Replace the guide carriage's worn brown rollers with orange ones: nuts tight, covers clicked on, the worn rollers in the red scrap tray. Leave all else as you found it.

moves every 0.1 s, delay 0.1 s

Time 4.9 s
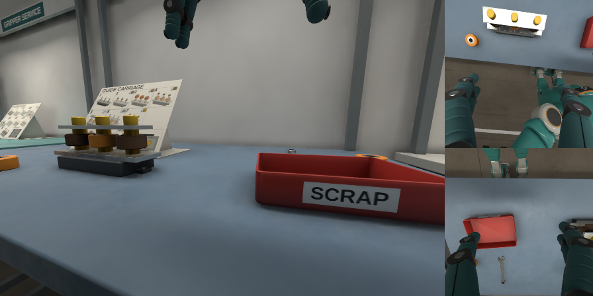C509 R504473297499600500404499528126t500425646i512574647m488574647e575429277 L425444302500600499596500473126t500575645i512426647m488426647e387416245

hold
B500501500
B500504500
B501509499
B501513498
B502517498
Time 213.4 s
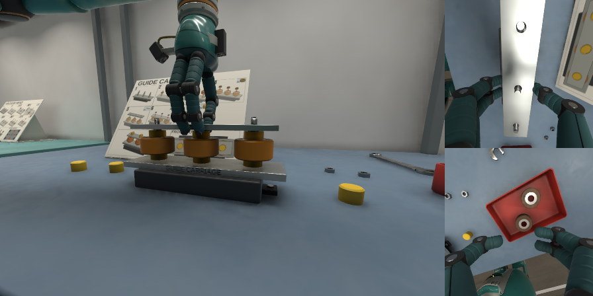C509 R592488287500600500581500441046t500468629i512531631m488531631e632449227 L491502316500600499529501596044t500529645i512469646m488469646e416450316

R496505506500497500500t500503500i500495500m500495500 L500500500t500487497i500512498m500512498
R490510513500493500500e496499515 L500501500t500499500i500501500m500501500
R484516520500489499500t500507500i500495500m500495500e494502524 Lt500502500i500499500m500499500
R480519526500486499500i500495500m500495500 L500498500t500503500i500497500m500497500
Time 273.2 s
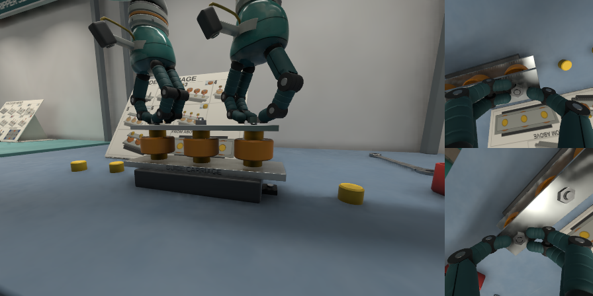C509 R512501310500600500445500583021t500480629i512519631m488519630e581457286 L470502322500600500415500552022t500520630i512481630m488481631e397447304

R500500500500498500500 L500500500
hold
hold
R500500500499494500500t500504500i500496500m500496500 L500500500499493500500t500496500i500504500m500504500
R500501500499489500500i500495500m500495500 L500501500499487500500t500495500i500505500m500505500
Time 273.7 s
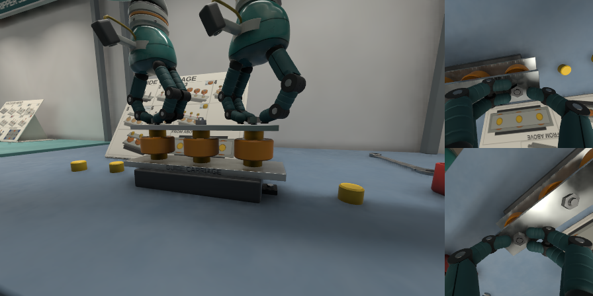C509 R512501310500600500441499581021t500480629i512519631m488519630e581457286 L470502322500600500413500549022t500520630i512481630m488481631e397447305

R500501500500493500500t500504500i500495500m500495500 Lm500505500
R500500500500500500500t500503500i500495500m500495500 L500500500500500500500t500496500i500505500m500505500
R500500500500503500500t500503500i500495500m500495500 L500500500500503500500t500497500i500500501m500505500
R500500500500507500500t500503500i500499500 L500500500500508500500t500497500i500499500
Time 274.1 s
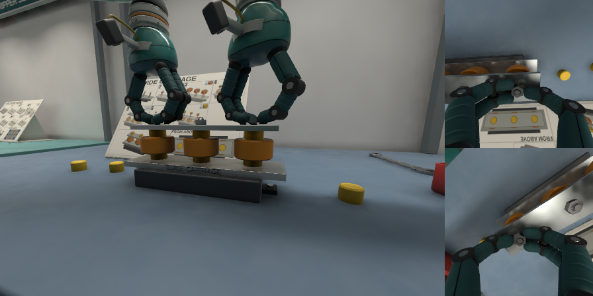C509 R512501310500600500434500575012t500484629i512514631m488514631e581458286 L470502322500600499408500539012t500515630i512485631m488486631e398447305

R500500500500525500500t500501499i500498499m500499499 L500500501501527500500t500499498i500502499m500502499e499499499
R500500500500544500500t500505496i500495497m500496497 L500501501501546500500t500494495i500507496m500505496
R499500501501553500500t500509493i500491495m500493495e501491498 L500500500500555500500m500505496
R499500501501555499500t500510494i500491495 L500500500500558500500m500505497
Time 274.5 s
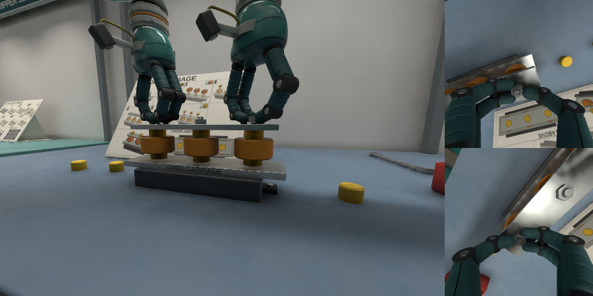C509 R512501310500600500456500590010t500485630i512512631m488512631e581457286 L470502322500600500423500563010t500514630i512486631m488488631e398447305

R500500501500554500500t500510495i500491496m500492497 L500500500501558500500t500494497m500505498
R500499501500554500500i500493497m500493498 L500499500501558500500t500493496i500506497m500506497e500500500
R500499502500555500500t500509496m500494498 L500499500501558500500
R500500502501555500500t500508496i500494497m500495498 L499499500501558500500
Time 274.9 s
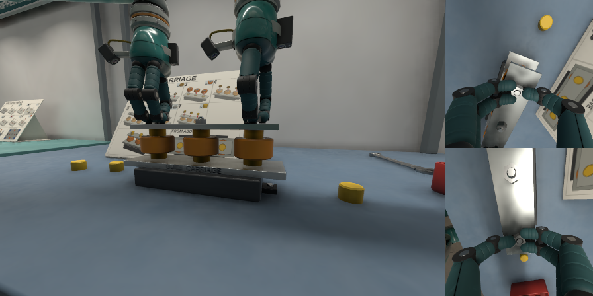C509 R511501310500600500544500590006t500486629i512510630m488509629e581453285 L471502322501600500509500600007t500513628i512488629m488489630e398448305

R501500502501554500500t500507497i500495498m500496498e501490497 L499500500501558501500t500491496i500507498m500508497
R501500501500554500500t500506497i500496498m500497498 L499500500501557501500t500492496m500507497
R501500501500555500500t500505498i500497499m500498499 L499499500500557500500i500506498e499501500
R501500502500555500500t500505497 L499500500500557500500t500493496i500505498m500506498
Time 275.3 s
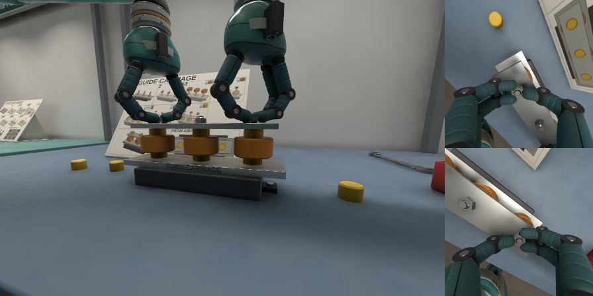C509 R511500310500600500596500529006t500486629i512510630m488509630e581449284 L471502322500600500582500557006t500513629i512489630m488490630e398450307

R502500501500555500500t500504498i500497499m500498499 L499500500501558500500i500504498m500505498
R502501501500554500500 L498500501501558500500t500494497m500504498
R502501501500554499500i500498499m500498499e500489496 L498500501501558500500t500495497i500503499
R502500501500554499500 L499500501501557500500m500503498e499503500
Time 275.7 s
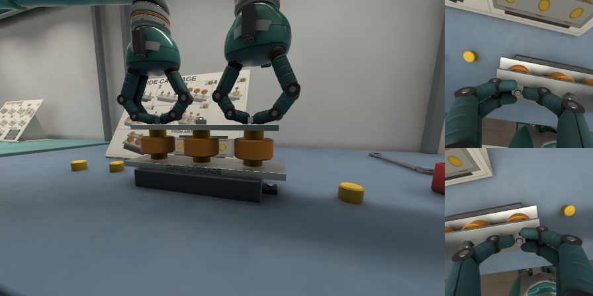C509 R511501310499600500591500459007t500486629i512510631m488510630e581446283 L471502322500600500599500485006t500513629i512489630m488490630e398452307

R502500501500555500500 L499500501500558501500t500495497i500502499
R502501500500555500500 L499500501500558501500m500502499
R502501500500554500500 L499500501500557500500e499503500
R502501500500554499500 L499500501501557500500
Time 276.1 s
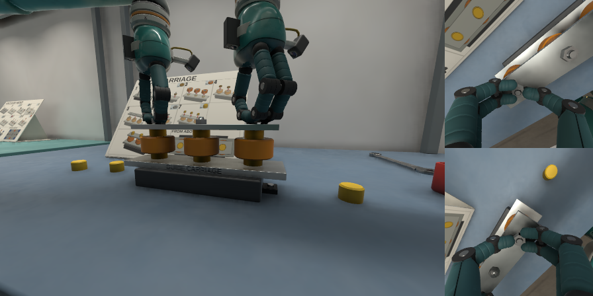C509 R511501310500600500532500405007t500486629i512510631m488510630e581441282 L471502321500600500552500415007t500514629i512489630m488490630e398454308

R502501500500554500500 L499500501501558500500
R502501499500555500500 L499500502500558500500
R502501499500555500500e497485494 L499500502500557500500e500503500
R502501499500554499500 L499500501501553500500
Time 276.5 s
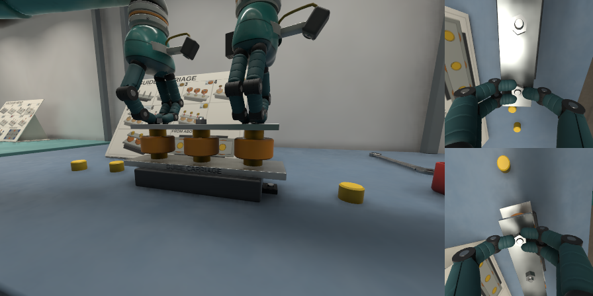C509 R512501310500600500444500417007t500486629i512510631m488510630e580437280 L471502321500600500459500409007t500514629i512489630m488490630e398456308

R501501499500554499500 L500500501501534500500
R501501499500550500500 L500500501t500494497i500505498m500504498
R501501499500531500500t500505498i500495498m500496499
R501500499500511500500
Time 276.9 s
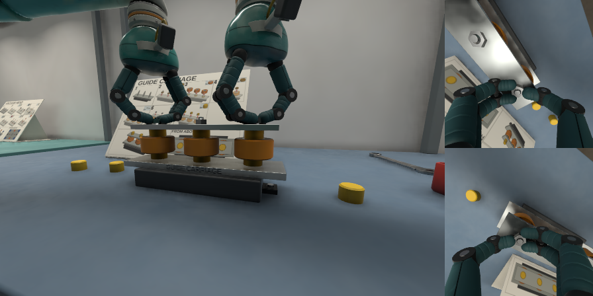C509 R512501310500600500402500482007t500486629i512511631m488511630e578431277 L470502322501600500419500441007t500513629i512488630m488490630e398457308

R501501500500502500500
hold
Rt500503498i500497498m500497498 Lt500496499i500503499m500503499
R501500500500498500500t500501499i500499499m500499499 L500500501500499500500t500499500i500501500m500501500
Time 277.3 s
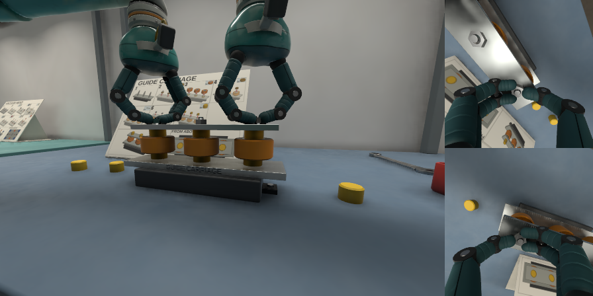C509 R512501310500600500400500492007t500487629i512511631m488511631e578430277 L470502322501600500419500441007t500513629i512489631m488490630e398457308

R501500500500496500500t500499500i500501500m500501500 L500499501500497500500t500501500i500499500m500499500
R500500499500495500500t500498500i500502500m500502500 L500499501499496500500t500502500i500498500m500498500
R500500499500492500500t500496500i500503500m500503500 L500500501499492500500t500503499i500496499m500496499
R500500500500473500500t500495500i500504500m500504500 L500500500500473500500t500504500i500496500m500495500
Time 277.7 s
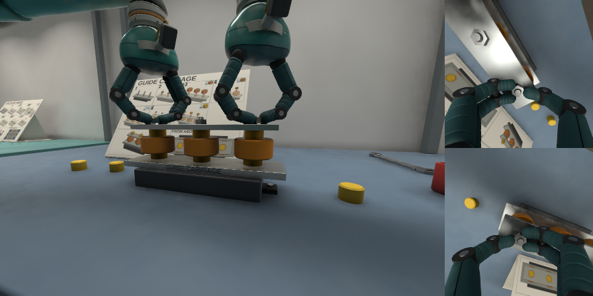C509 R512501310500600500401500488010t500486630i512512631m488512631e578430277 L470502322501600500421500438010t500515630i512487631m488489631e398457308

R500500500499453500500i500507500m500507500 L500500499500453500500t500505500i500494500m500494500e500493498
R500500500499445500500m500507500 L501500499499445500500t500503500i500495500m500495500
R500500500500444500500i500503499 L501500500499444500500i500497500
R500500501500443500500m500501500 L501500500500443500500i500499500
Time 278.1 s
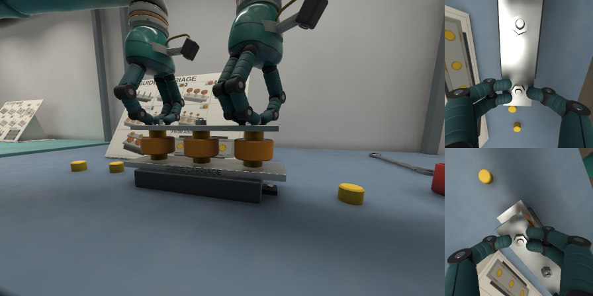C509 R512501310500600500431500427021t500481629i512519631m488519631e579435279 L471502322500600499479499402021t500520630i512481631m488482631e398455308

R499500501500442500500e502511504 L501500500500443500500i500501500
R499500501500442501500m500498500 L500500500500442500500e499494498
R500500500500443501500 L500500500500442500500
R500500500500443500500 L501499500500443499500
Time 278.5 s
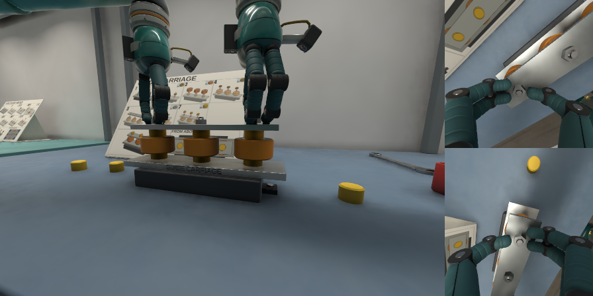C509 R512501310500600500511500401021t500480629i512519630m488519631e581440281 L471502322500600500561500421021t500520629i512481631m488481630e398454307

R499501500500443500500 L501500501499444499500e500495498
R499500500500443500500 L500500501499443500500
R499500500500443500500e500509503 L500500500500442500500
R499500500500443500500 L500500500500443500500
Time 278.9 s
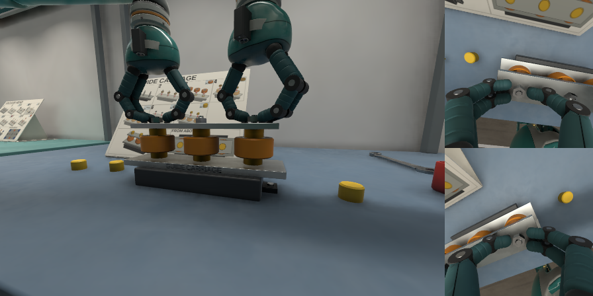C509 R512500310500600500576500435021t500480629i512519630m488518631e581445283 L471501322500600499599500484021t500520629i512482631m488481630e398451307

R499500500500443500500 L500500501499443500500
R500500500499443500500 L500500501499443500500
R500500500499443500500 L500500501500443500500e500494498
R500500499500443500500 L499500500500443500500
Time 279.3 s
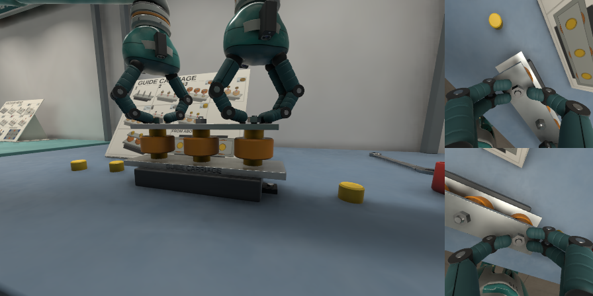C509 R512500310500600499597500526021t500480629i512519630m488518631e581449284 L471502322500600499569500572021t500520629i512482631m488481630e398450306

R500500499500443500500e501506501 L499500500500443500500
R500500499500442500500 L499500500500443500500
R500500500500443500500 L500500500500443499500e499494497
R500500500500443500500 L500500500499442499500
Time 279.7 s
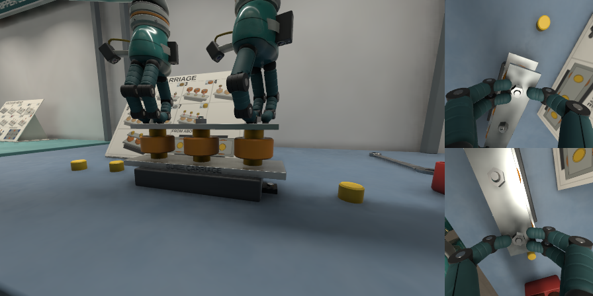C509 R512500310500600500543500590021t500480629i512519630m488518631e581453285 L471502322500600500490500600021t500520629i512482631m488481630e398448305

R500500500499443500500 L499500500499442500500
R500500500499443500500 L499500500499443500500
R500500500500447500500 L500500499500447500500
R501500499500467500500 L500500499500467500500
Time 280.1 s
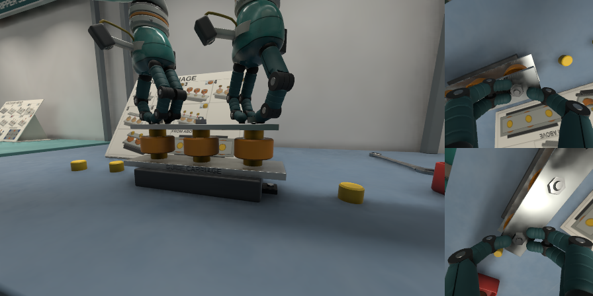C509 R512501310500600500460500592021t500480629i512519630m488518631e581457286 L470502322500600500418500558021t500520629i512482631m488481630e398447305

R500500499500488500500
R500500500500498500500
L500500500500500500500
hold
hold
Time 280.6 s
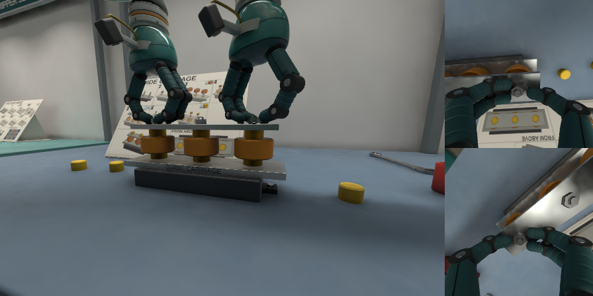C509 R512501310500600500443500582021t500480629i512519630m488518631e581458286 L470502322500600500409500540021t500520629i512482631m488481630e398447305

R500501500500491500500t500504500i500496500m500496500 L500500500500491500500t500496500i500504500m500504500e500495498
R500501500500483500500t500505500m500495500e500500500 L500501500500484500500t500495500i500505500m500505500
Ri500495500m500495500 L500501500500489500500i500505500
R500500500500499500500t500503500i500495500m500495500 L500501500500499500500t500496500i500505500m500505500
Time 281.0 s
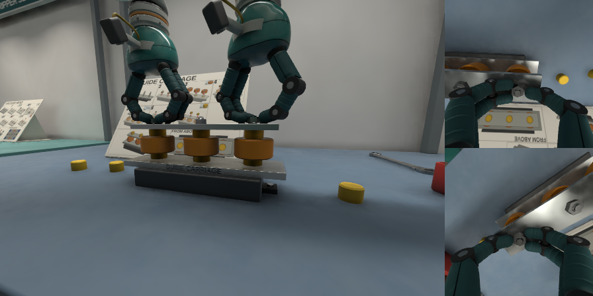C509 R512501310500600500433500574016t500483629i512517630m488516631e581458286 L470502322500600500404500529016t500517629i512484631m488484630e398445304

R500500501500503500500t500503500i500495500m500496500 L499500500500503500500t500497500i500501500m500504500
R500500501500507500500t500500499i500499500m500498499 L499500501500507500500t500502500m500501500
R499500500500525500500t500506495i500496497m500495496 L500500501500525500500t500497497i500504497m500503498
R499501500500544500500t500507495i500495497m500495496 L500500501500545500500t500493494i500509495m500506496
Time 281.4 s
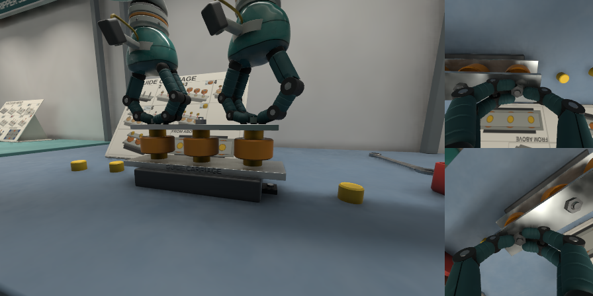C509 R512501310500600500439500579010t500485630i512513631m488512631e581458286 L470502322500600500407500536011t500515630i512486631m488487631e397445304

R500500500500553500500t500506496i500496497m500496497 L500500500500554500500t500493496i500507496
R500499501501555500500t500506496i500496498m500496498e501491498 L500500500500555500500i500507497
R500499501501554500500t500507496i500495498m500495498 L500499500501555500500t500494497m500506497
R500499501500554500500t500508495i500494497 L500499500501555500500t500493496i500507497e500500500
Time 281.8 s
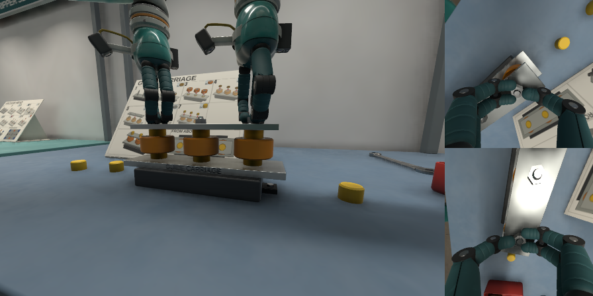C509 R511501310500600500513500599007t500486628i512511629m488510629e581455286 L471502322500600499461501592007t500513628i512488630m488489629e398448305

R500499502500554500500 L500499500501555500500t500492495i500507496m500507496
R500499502500555500500t500510495i500493497m500493497 L500499500501555500500t500491495i500509496m500508496
R501499502500554500500m500494498e500488497 L499499500500554500500t500491496i500508497
R501499502501554500500t500509496i500494498 L499499500500555501500t500492496m500507497
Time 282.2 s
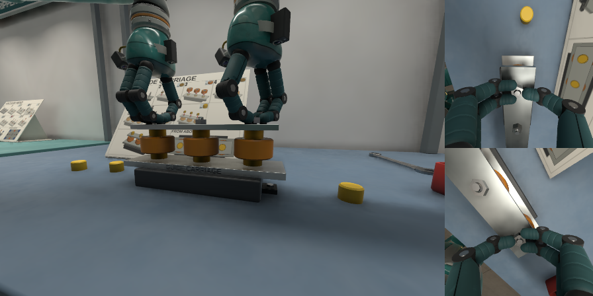C509 R511501310500600500575500566007t500486628i512510629m488509629e581453285 L471502322501600500532500595006t500513628i512489630m488489630e398449306

R501499502501555499500i500495498m500495498 L499499500501555500500i500507497
R502500502500555500500t500507496i500496498 L499500500501555500500t500493496i500506497m500506497
R502500501500555500500m500496498 L499500500501555500500t500494497i500505498m500505498e500502500
R502500501500554500500t500506497i500497498 L499500500500555500500t500495497i500504498m500504498
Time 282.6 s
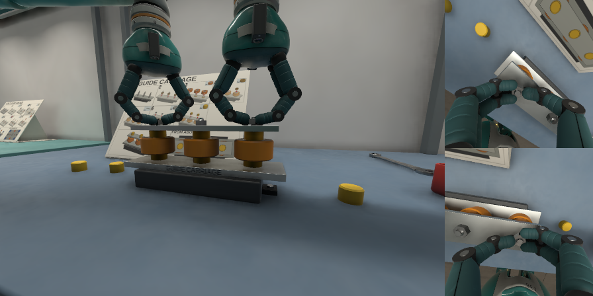C509 R511501310500600500600500491006t500486629i512510630m488509630e581449284 L471503322500600500591500541006t500513629i512490630m488490630e398452307

R502500501500554500500m500497499e500488496 L499500501500555500500
R502500501500555500500t500505498 L499500501501555500500t500495498m500503498
R502500501500555499500i500498499 L499500501501555500500i500503498
R502500500500554499500t500504498m500498499 L499500501501555500500e499503500
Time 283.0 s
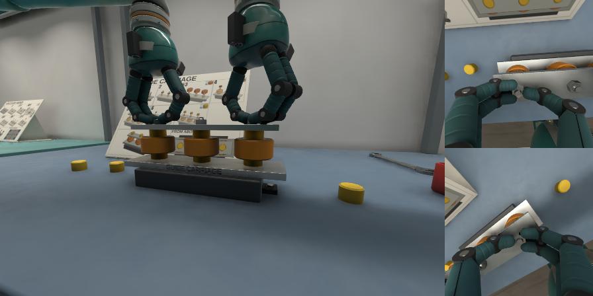C509 R511501310500600500553500415007t500486629i512510630m488510630e581444283 L471502322500600500587499451007t500514629i512490630m488490630e398453307

R502500500500554500500 L499500501500555500500
R503500500500554500500 L499499501500555500500
R502500499500555500500 L499499501501555500500e499503500
R502500499500555499500t500506497i500496498m500496498 L499499501501555500500
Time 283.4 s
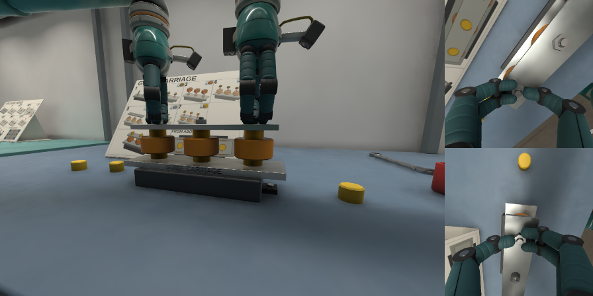C509 R512501310500600500485500401007t500486629i512511630m488510630e580440281 L471502321500600499532499405007t500514629i512489630m488490630e398455307

R502500499500554499500e497485494 L499499501501555500500
R501500499500554500500 L499499501501555500500
R501500499500554500500 L499499501501555501500e500503501
R501500499500551500500 L499499502500551501500
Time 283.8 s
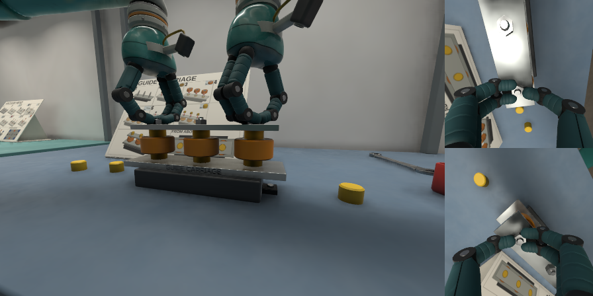C509 R512501310500600500417500444007t500487629i512511630m488510630e579434279 L471502321501600500452500412007t500514629i512489631m488490630e398456308

R501500499500532500500 L500499501500532500500
hold
hold
R501500500500500499500 L500500501500500500500t500496498i500504498
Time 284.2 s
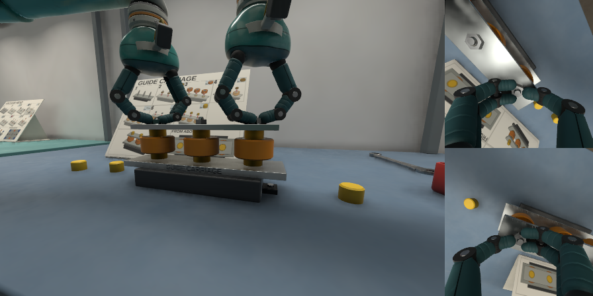C509 R512501310499600500401499489007t500487629i512511630m488511630e578431277 L470502322500600500416500446007t500513629i512488631m488490631e398457308

Lt500496497i500505498
hold
Rt500503498i500497498m500497499 Lt500497498i500504498m500503498
R500500499500498500500t500501500i500499500m500499500 L500499501500498500500t500499500i500501500m500501500
R500499499500496500500t500499500i500501500m500501500 L500498501500496500500t500501500i500499500m500499500
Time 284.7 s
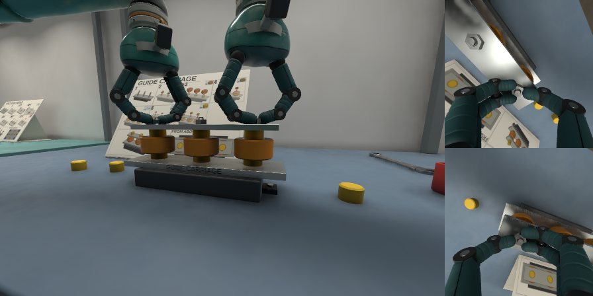C509 R512501310500600500401500489007t500487629i512511630m488511630e578431277 L470502322500600500416500446007t500514629i512489631m488490630e398457308

R501499500500496500500t500498500i500502500m500502500 L500499500500496500500t500502500i500497500m500498500
R501500500500492500500t500497500i500503500m500504500 L500499500500492500500t500503500i500496500m500496500
R500500500500473500500t500496500i500504500m500504500 L500499500500473500500t500504500i500495500m500495500
R500500500500454500500t500496500i500506500m500507500 L500500500500454500500t500505500i500495499m500493500e499494498
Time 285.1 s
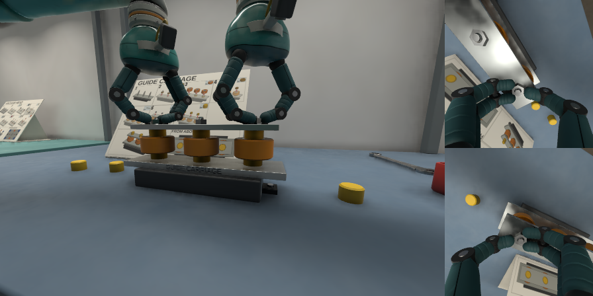C509 R512501310500600500402500482011t500485630i512514631m488513631e578431278 L470502322500600500420500439012t500516629i512486631m488488631e398457308

R500500500499445500500t500497500m500506500 L501500500499445500500t500503500i500495499m500495500
R500500500499443500500i500503500m500505500 L501500499499443499500t500501500i500498500
R499500500500443501500m500501500e503510504 L501500499500443499500e499494497
R500500501500443501500 L500500500500443500500
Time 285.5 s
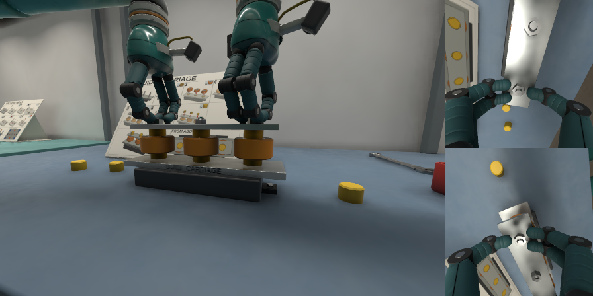C509 R512501310500600500442500418021t500481629i512519631m488519631e580437280 L471502322500600500485500401021t500520629i512481630m488482631e398455308

R500500500500442500500m500499500 L500500500499443500500i500501500
R499500501500443500500 L501501500499443500500
R499500500500443500500 L501500501500442500500e500495499
R500500500500443500500 L501499501500443500500
